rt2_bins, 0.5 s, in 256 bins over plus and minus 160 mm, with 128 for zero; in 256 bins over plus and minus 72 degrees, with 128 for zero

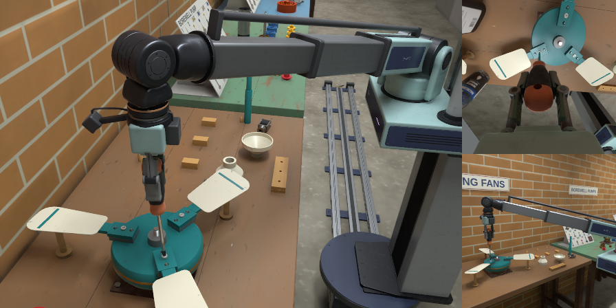R 651 755 1156, 0 0 -100, 12 -99 0, 34. Base. Camera 449 1321 1601, 11 -83 -54, -99 -14 2

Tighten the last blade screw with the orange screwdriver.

0 127 125 128 128 127 27 188 128 128 128
